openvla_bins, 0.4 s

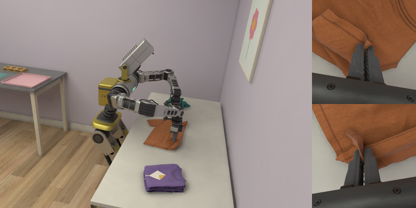R 123 239 1680, -8 91 41, 32 -37 87, 4. L 134 107 1921, -9 91 41, -29 -41 86, 4. Base. Camera 1735, 8 -91 -41

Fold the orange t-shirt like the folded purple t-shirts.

144 123 121 128 128 128 7 156 106 114 127 136 130 12 128 128 128
